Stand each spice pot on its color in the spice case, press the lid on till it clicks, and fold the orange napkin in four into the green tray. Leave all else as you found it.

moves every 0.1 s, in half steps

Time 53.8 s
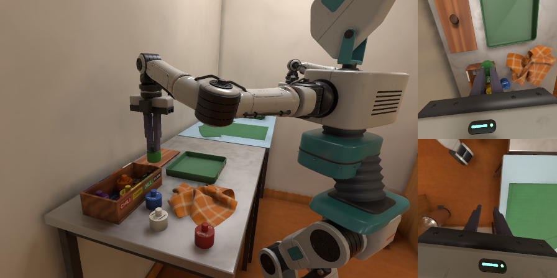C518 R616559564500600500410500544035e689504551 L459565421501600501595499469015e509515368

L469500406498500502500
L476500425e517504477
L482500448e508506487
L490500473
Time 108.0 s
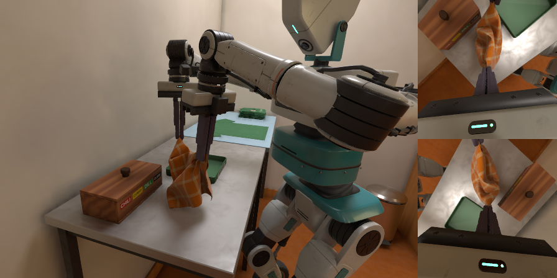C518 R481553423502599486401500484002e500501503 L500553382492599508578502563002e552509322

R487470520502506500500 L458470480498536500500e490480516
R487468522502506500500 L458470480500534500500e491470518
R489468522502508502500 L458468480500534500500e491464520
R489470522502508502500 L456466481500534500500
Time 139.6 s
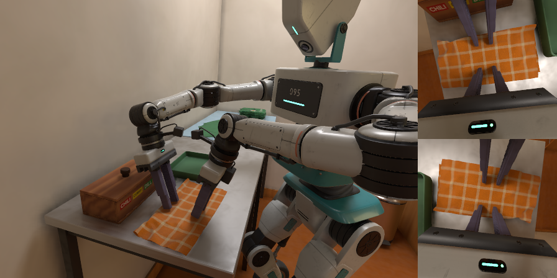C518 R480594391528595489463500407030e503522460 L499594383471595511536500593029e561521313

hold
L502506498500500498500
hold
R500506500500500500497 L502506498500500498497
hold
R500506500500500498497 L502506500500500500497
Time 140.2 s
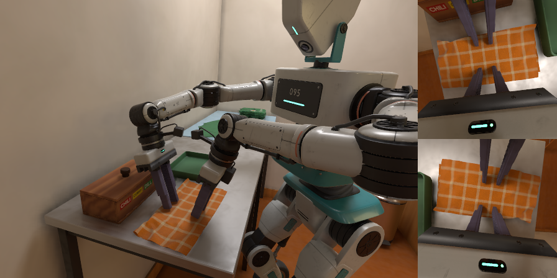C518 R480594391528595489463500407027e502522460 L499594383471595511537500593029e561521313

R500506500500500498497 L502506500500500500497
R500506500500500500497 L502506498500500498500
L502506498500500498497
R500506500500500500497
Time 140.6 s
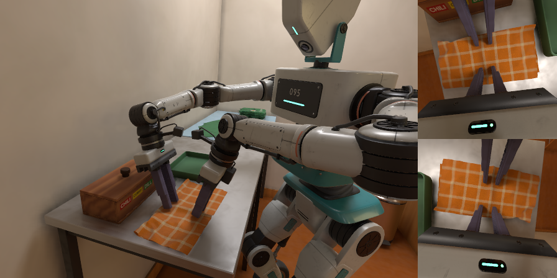C518 R480594391528595488463500407024e503522460 L499594383470595511537500593024e562521313

L502506498500500498497
R500506500500500500497
L500506500500498498497
R500506500500500500497
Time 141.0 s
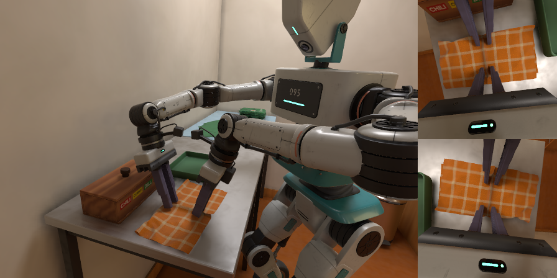C518 R480594391528595488463500407019e502522460 L499594383471595511536500593018e561521314

L502506500500500500497
R500506500500500500497
L502506498500500498497
R500506500502500500497
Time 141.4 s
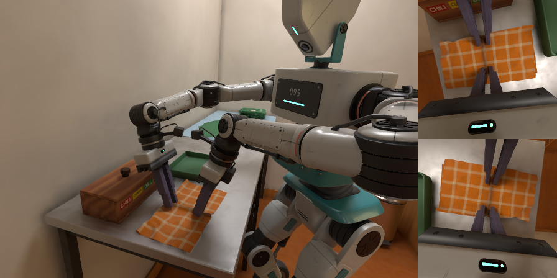C518 R480594391528595488463500407013e502522461 L499594383471595511537500593012e561521314

L502506498500500498497
R500506500500500498497
L502506500500500500497
R500506502500500500497
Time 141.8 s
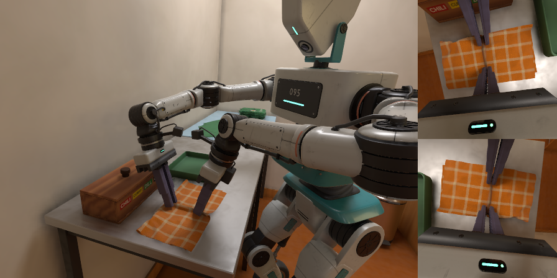C518 R480594391529595488463500407006e503522460 L499594383470595511537501593003e561521313

L502506500500500498497
R500506500500500500497
hold
R500504500 L502504498
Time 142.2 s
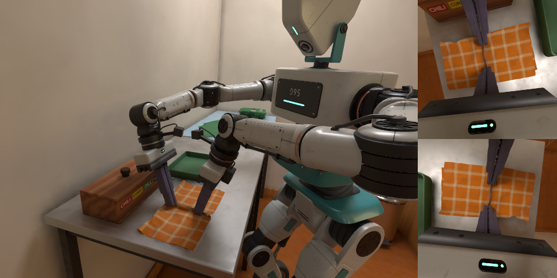C518 R480594391528595488463500407002e502522460 L499594383471595511537501593002e561521314

R498490500 L502492498e500490500
R498474500 L502474500500500498506e498480500
R500452500500500500506e499468504 L502452500e499472496
R500440502e496464503 L502440500500500500500e501472496
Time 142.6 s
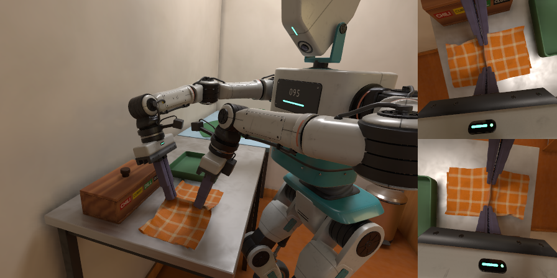C518 R480586391529595488463500407002e502519461 L499586383471595511537500593002e561518313

R498444500e500470500 L500446500e504474497
R500466502 L500466500e498482502
R500482500 L500482500
hold
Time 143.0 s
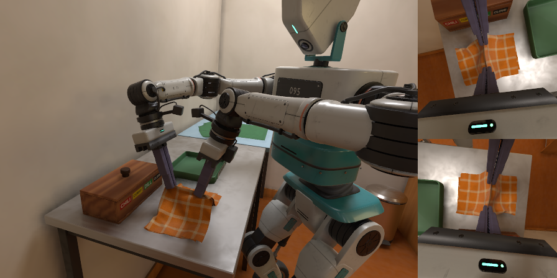C518 R480579391529595488463500407002e502514461 L499579383471595511537500593002e562513313

hold
hold
hold
R500480500 L500480500
R500454500 L500454500
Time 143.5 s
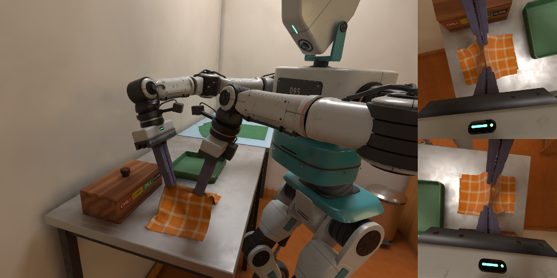C518 R480576390529595489463500407002e502513461 L499576383471595511537500593002e562513313

R500428502 L502428500
R505410503500502500500 L502410500500502500500
R516408512502510502500 L511408504498510498500
R532418521502520502500 L522418513497520496500
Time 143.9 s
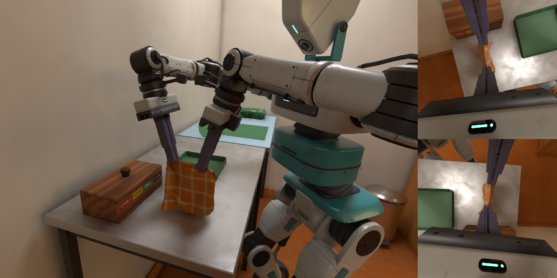C518 R483557392527596488458500409002e502504463 L501557383472595512542501591002e562505314

R543448530502526502500 L529448518497528496500
R552476532502532502500 L533478519497532496500
R556492532502534500500 L533494519497532496500
R556496534502534500500 L533496519500534498500
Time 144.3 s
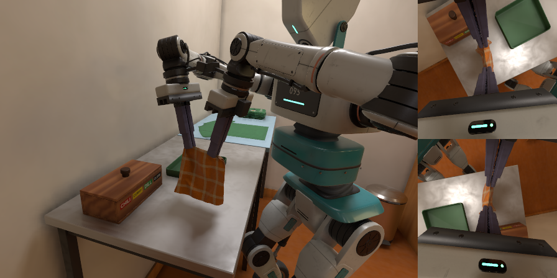C518 R494552400521596483437500422002e499498481 L508552388477596516563501578002e563502314

R556498534500532500500 L536498521500534498500
R556498534500532502500 L535498519499532496500e502498500
R554498534500532502500e509478559 L536498521499532494500e502496500
R554498534500532502500 L536498521501534494500
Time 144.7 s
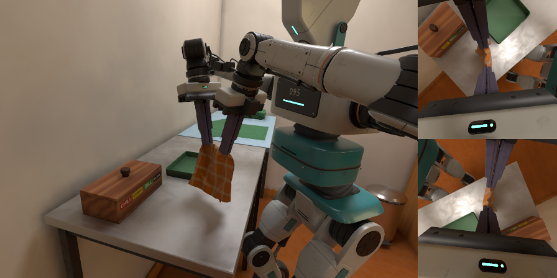C518 R506551407517596478419500441002e500495495 L516551392482596522581502559002e564502313

R554498534500532502500 L535496519501534494500
R554498534500532502500 L535498519501532496500
R554496534500532502500 L536498521502532498500
R554496534498534500500 L536498521502534500500
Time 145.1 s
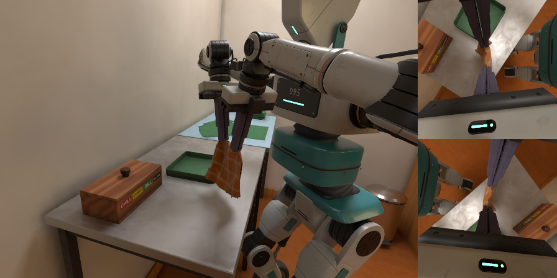C518 R518551415509596474407499463002e503491506 L524551396490596526593500536002e564504313

R552496534498534498500 L535496519502532500500
R550498533497530496500 L533496517504530501500
R540498524497524496500e515486530 L527498514504524501500
R527498516498516498500e513486520 L518500509502516500500
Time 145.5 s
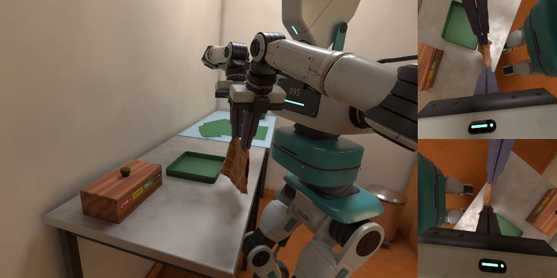C518 R528550421504595470401499484002e507488514 L531550400495595530599500516002e564505313

R513500508500508498500 L509500505500508500500
R503500504
hold
L500500498500500500500
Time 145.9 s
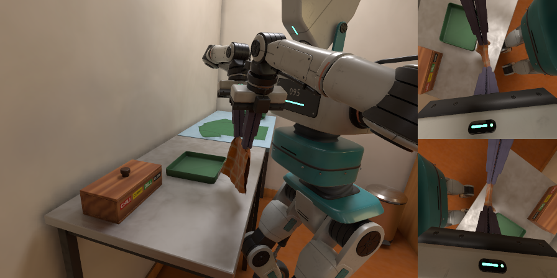C518 R529550421504595469401500486002e508487515 L532550400495595531599500514002e563505313

hold
B500500499
B500500492
B500500478
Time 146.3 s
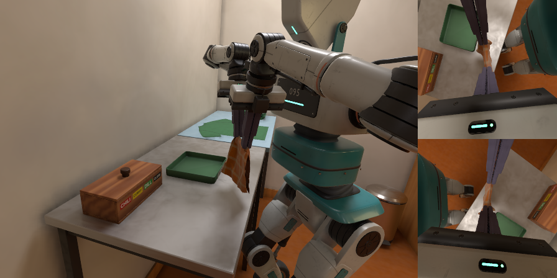C518 R529550423504595470401500488002e509487516 L531550402496595531599500512002e562506313

B500500463
L498500502 B500500450
B500500440
R500500502 B500500434
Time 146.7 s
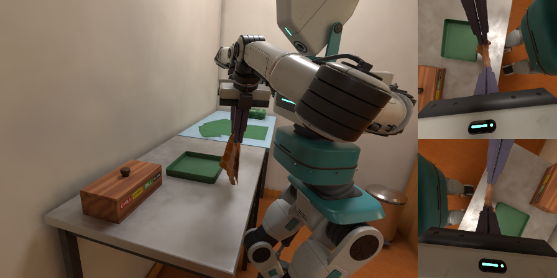C518 R528550435499595469400500504002e522487529 L527550414501595531600500496002e545506321

R500500502 B500500431
B500500432
B500500438
B500500447
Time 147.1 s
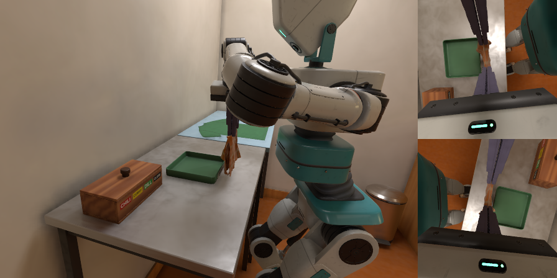C518 R529550451492595470403500524002e543487544 L524550430507595530597500476002e523505336

B500500458
B500500472
L500500498 B500500487
R500500498 L499500496
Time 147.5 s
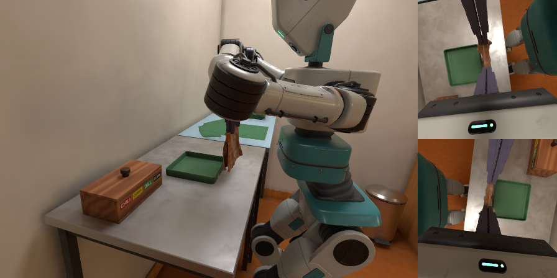C518 R531550456490595471405500531002e553487550 L524550436509595529595500469002e514505344

hold
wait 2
R500500500 L500500500
hold
hold
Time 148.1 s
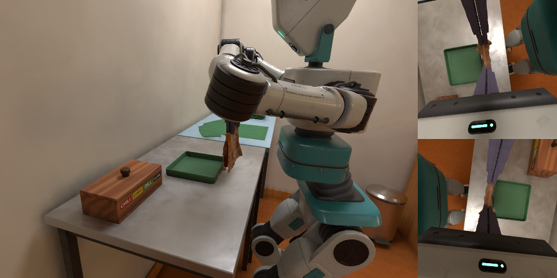C518 R531550456490595471405500531002e553487549 L524550436509595529595500469002e514506343

hold
hold
hold
hold
hold
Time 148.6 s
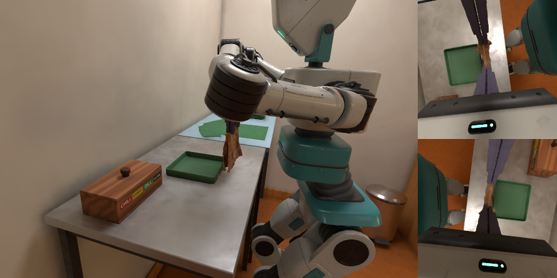C518 R531550456490595471405500531002e553487549 L524550436509595529595500469002e514506343

hold
R502502500 L502502500
R512514496500498500500 L513514494
R519530491 L521530491500498500500
R505542495 L507542495
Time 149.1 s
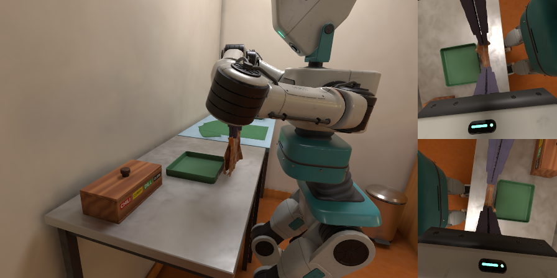C518 R533555455490595471404499530002e552487549 L527555435509595530595500470002e514507342

R485546504 L486546502
R454536515 L456536513
R431524523 L430522521
R421520525 L421520525
